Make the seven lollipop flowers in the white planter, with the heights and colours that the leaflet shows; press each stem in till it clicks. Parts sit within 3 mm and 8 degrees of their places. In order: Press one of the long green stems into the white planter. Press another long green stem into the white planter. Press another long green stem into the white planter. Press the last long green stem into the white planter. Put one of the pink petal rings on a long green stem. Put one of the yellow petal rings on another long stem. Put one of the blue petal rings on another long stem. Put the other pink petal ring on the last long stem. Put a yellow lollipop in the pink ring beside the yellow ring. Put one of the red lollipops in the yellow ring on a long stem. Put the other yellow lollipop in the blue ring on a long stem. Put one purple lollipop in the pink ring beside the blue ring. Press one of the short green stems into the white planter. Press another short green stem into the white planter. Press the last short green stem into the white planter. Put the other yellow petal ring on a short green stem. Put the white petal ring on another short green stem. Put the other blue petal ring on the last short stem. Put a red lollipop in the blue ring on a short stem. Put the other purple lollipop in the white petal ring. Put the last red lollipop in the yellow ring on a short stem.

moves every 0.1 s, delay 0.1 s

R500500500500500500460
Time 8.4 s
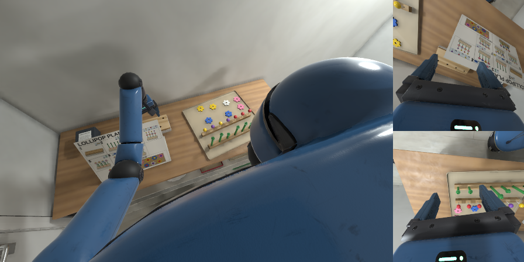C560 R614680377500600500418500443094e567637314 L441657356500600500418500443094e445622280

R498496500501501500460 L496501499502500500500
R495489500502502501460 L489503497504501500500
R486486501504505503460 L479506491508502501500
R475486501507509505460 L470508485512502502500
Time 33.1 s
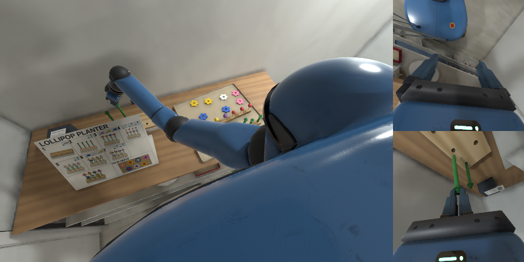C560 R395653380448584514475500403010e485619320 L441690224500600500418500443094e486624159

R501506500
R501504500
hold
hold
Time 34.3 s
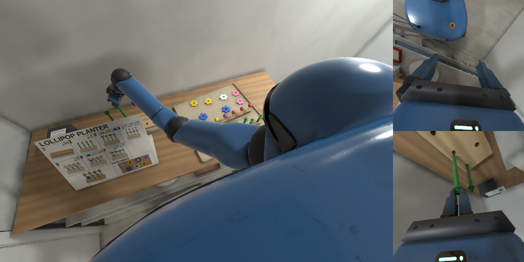C560 R395657380448584514474500403010e485620319 L441690224500600500418500443094e486624159

R500508499
R500508500
R500508501
R500509501
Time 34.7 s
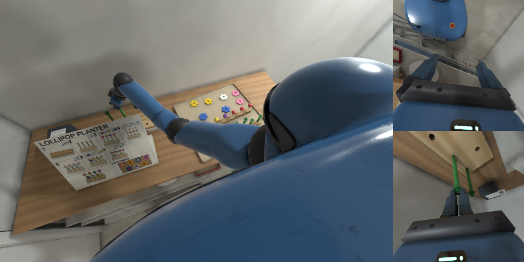C560 R395661380448584514474500403010e486621319 L441690224500600500418500443094e486624159

R500511501
R500514501
R501514501
R502513500
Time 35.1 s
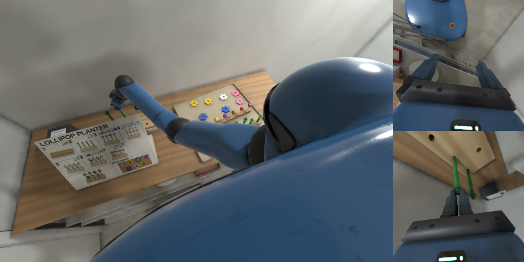C560 R394663381447583514474500403010e485621320 L440690224500600500418500443094e485624159

R501510500
R500503500
R501499500
R501498500
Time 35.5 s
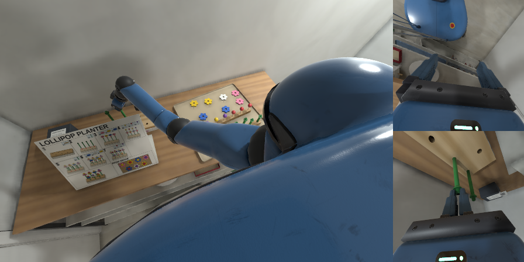C560 R395664380447584514474500403010e486621319 L441690224500600500418500443094e486624159

hold
hold
hold
hold
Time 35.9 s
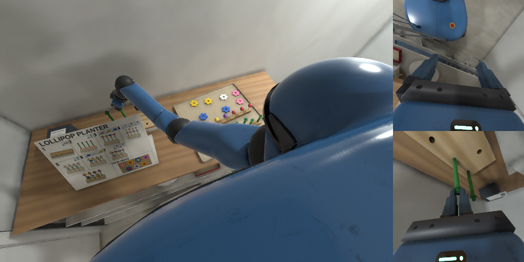C560 R395664380448584514474500403010e486621319 L441690224500600500418500443094e486624159

R500498500500500500520
hold
hold
hold
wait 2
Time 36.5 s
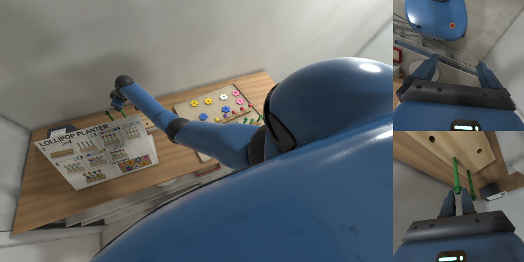C560 R395664380448584514474500403030e486621319 L441690224500600500418500443094e486624159

R500497500
R500492500
R504485499500501500500
R512479498500503499500
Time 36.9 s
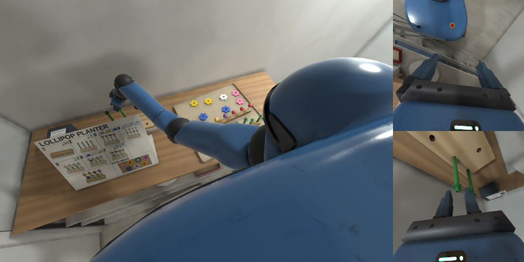C560 R395662380448584514474500403030e486621319 L441690224500600500418500443094e486624159

R526478498500507499500
R543480497500512499500
R556485496499516499500
R563489496499518499500
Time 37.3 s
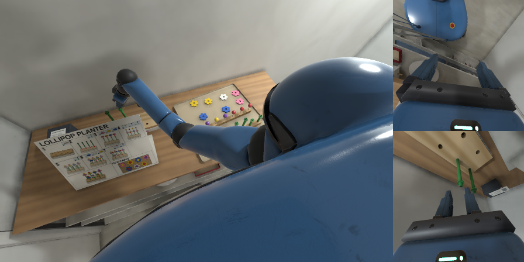C560 R407653379451585520464501407030e492627316 L441690224500600500418500443094e486624159

R567493496499519498500
R568497495499520498500
R568500495498520498500
R569502495498519498500
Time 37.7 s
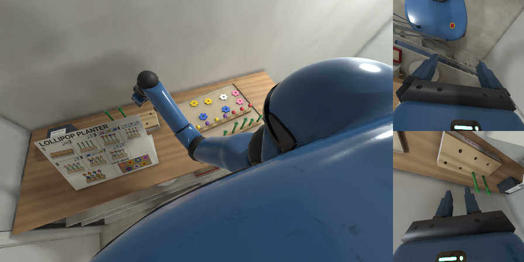C560 R438649377460586533436500423030e509641306 L441690224500600500418500443094e486624159

R569503495499519498500
R569504494499520498500
R569503494498520499500
R569502493498520499500
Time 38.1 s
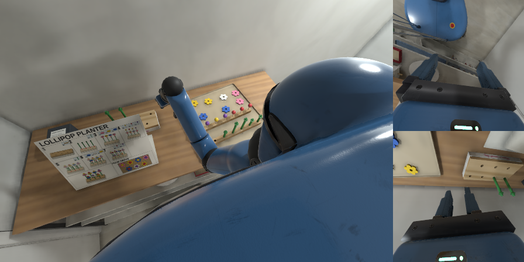C560 R468650374472587541417500444030e522648296 L441690224500600500418500443094e486624159

R569501492498520499500
R568501492499520499500
R569501491499520498500
R569501491498520498500
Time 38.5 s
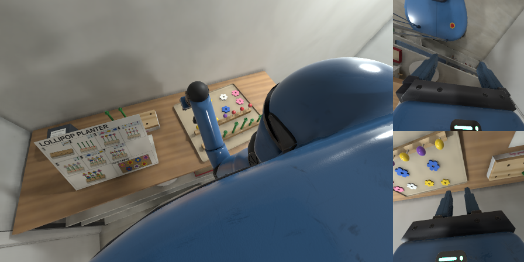C560 R498651371485588545404499471030e532651287 L441690224500600500418500443094e486624159

R569502491498520499500
R568504490498519499500
R567507490498519499500
R565510491498519499500
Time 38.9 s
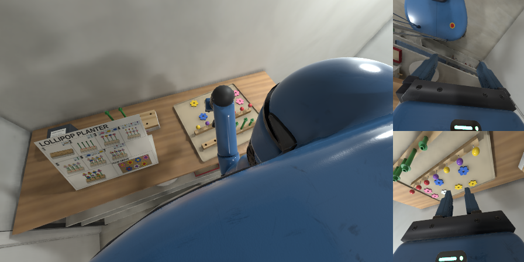C560 R528652366499589545400499499030e537652279 L441690224500600500418500443094e486624159

R558514492498517499500
R548518494499514500500 L500500500
R535519496499510500500
R521519497499506499500
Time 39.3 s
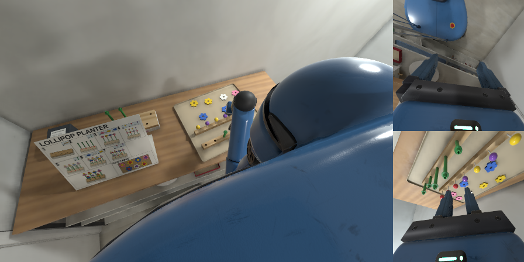C560 R551658363508590542402499522030e537652274 L441690224500600500418500443094e486624159

R510516499
R503510500500501499500
R500506500
R500503500
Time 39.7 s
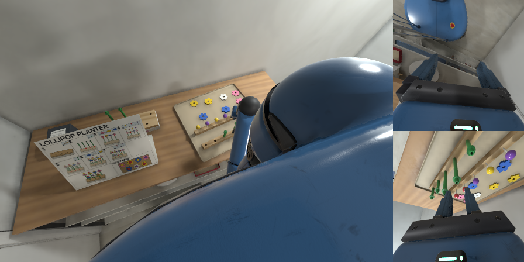C560 R555664363511591541403500526030e536652271 L441690224500600500418500443094e486624159

hold
hold
hold
hold
R500507499
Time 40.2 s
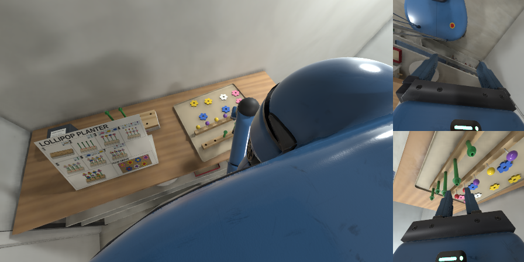C560 R555664363511591541403500526030e536652270 L441690224500600500418500443094e486624159

R500513499
R500514499
R499512499
R500508500
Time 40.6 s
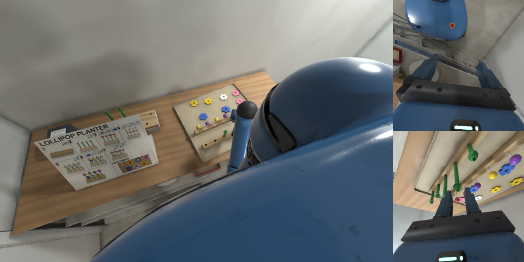C560 R554670362511591541403500526030e536651267 L441690224500600500418500443094e486624159

R500505501
R500502500
hold
hold
R500500500500500500470
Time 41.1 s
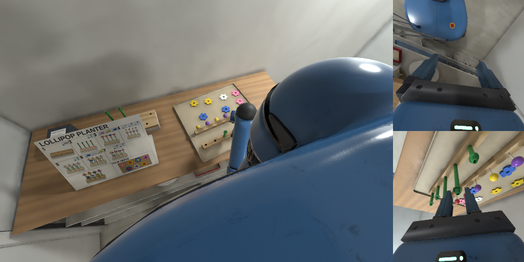C560 R554671362511591541403500526030e536651267 L441690224500600500418500443094e486624159

hold
hold
hold
hold
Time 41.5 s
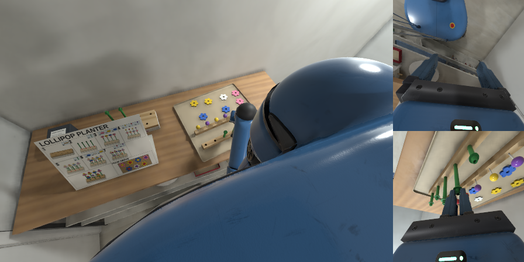C560 R554671362511591541403500526011e536651267 L441690224500600500418500443094e486624159

hold
R500497500
R500491500
R500485500
R500480500
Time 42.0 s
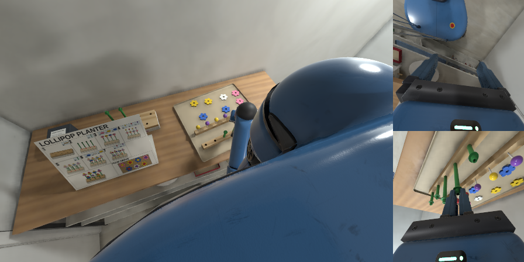C560 R554670362511591541403500526011e536651267 L441690224500600500418500443094e486624159

R496475502500499500500
R488470504501497500500
R475469509502494500500
R458472513503490499500
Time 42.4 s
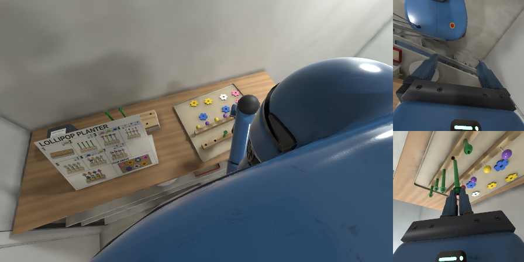C560 R551657364510590543403500523011e537652276 L441690224500600500418500443094e486624159

R445476516504487499500
R438482517504485500500
R435487515503485501500
R434491513502484501500
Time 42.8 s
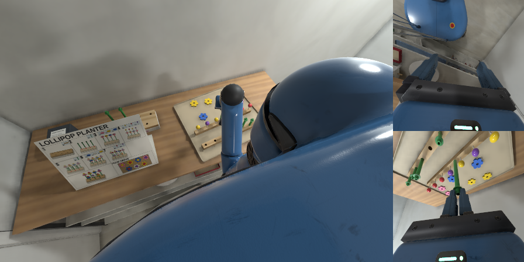C560 R527648370502587549400501503011e535651286 L441690224500600500418500443094e486624159

R432493511501484501500
R432495510500484501500
R432496509499483501500
R432497509498483500500
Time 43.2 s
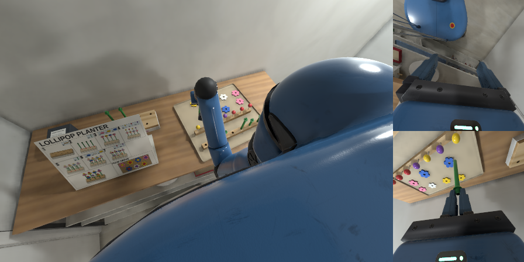C560 R497645375491587548402501480011e526648296 L441690224500600500418500443094e486624159

R432496509498483500500
R433495509497483500500
R433496510497483499500
R433497510498482499500
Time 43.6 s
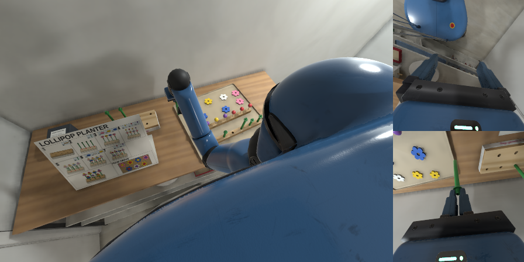C560 R468643379480589541410500456011e513642307 L441690224500600500418500443094e486624159

R434499510498482500500
R434501510498482500500
R434505510499483500500
R437509509500484500500
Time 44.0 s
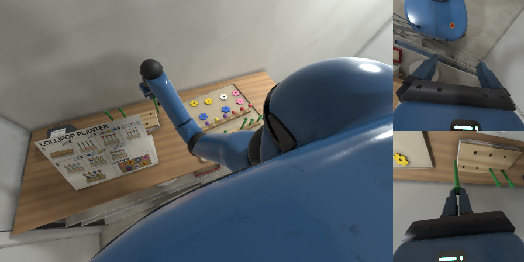C560 R439643383472591532425500434011e498632316 L441690224500600500418500443094e486624159

R444513507500485500500
R453515506500487501500
R467517505500491501500
R481518503500495501500
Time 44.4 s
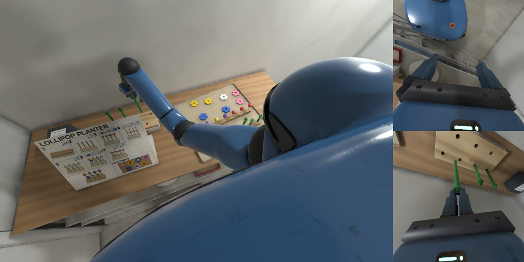C560 R416649386467591525440500420011e489623320 L441690224500600500418500443094e486624159

R492516502
R498512501
R500508500
R501506500
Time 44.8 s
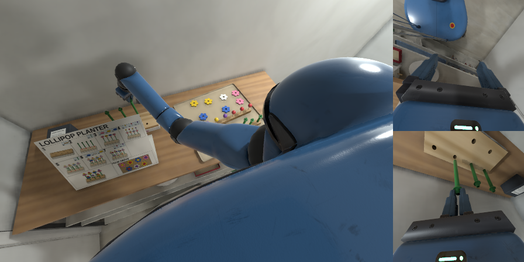C560 R412654387465591524442500418011e488623320 L441690224500600500418500443094e486624159

R501504500
hold
hold
R500500501
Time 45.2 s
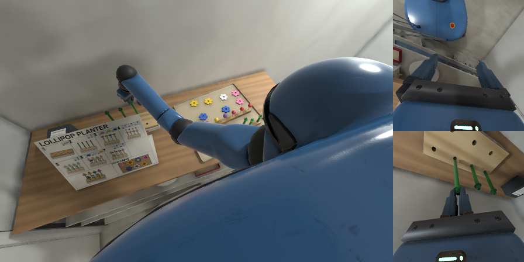C560 R412656387465591524442500418011e489623320 L441690224500600500418500443094e486624159

hold
hold
hold
R500505499
R500510499
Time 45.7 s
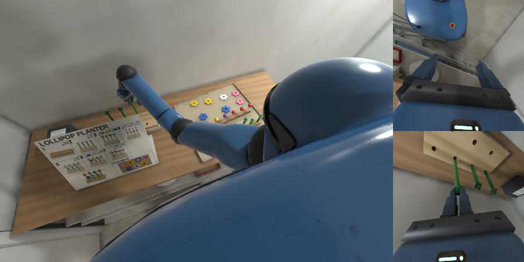C560 R412656387465591524442500418011e489623320 L441690224500600500418500443094e486624159

R500511499
R500508500
R500507500
R500508499
